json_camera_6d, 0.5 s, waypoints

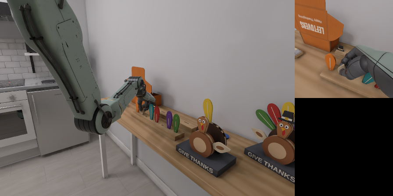R -32 68 1040, -26 77 59, 80 -17 57, 2, tips 20 46 149, 31 68 150, 8 67 150, -13 49 71. Base. Camera 429, 0 -96 -28
{"arm": {"position": [-0.032, 0.068, 1.040], "rotation": [-0.542, -0.616, 0.573, 0.801, -0.171, 0.574], "gripper": 0.002, "thumb": [0.020, 0.046, 0.149], "index": [0.031, 0.068, 0.150], "middle": [0.008, 0.067, 0.150], "ring": [-0.013, 0.049, 0.071]}, "base": [0.000, 0.000, 0.000]}

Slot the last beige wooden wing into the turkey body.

{"arm": {"position": [-0.031, 0.026, 1.015], "rotation": [-0.547, -0.593, 0.591, 0.802, -0.168, 0.574], "gripper": 0.000, "thumb": [0.021, 0.057, 0.145], "index": [0.030, 0.063, 0.148], "middle": [0.007, 0.062, 0.148], "ring": [-0.013, 0.051, 0.068]}, "base": [0.000, 0.000, 0.000]}
